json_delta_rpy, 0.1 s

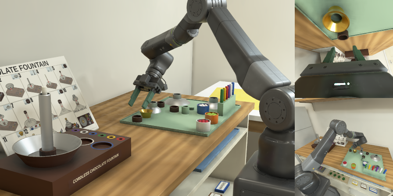R 641 -186 917, 12 70 -71, -99 17 0, 57. Base. Camera -85 1093 1296, 46 -86 -23, -88 -47 0

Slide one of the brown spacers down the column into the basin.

{"arm": {"position": {"x": -0.1, "y": 0.9, "z": -4.9}}}
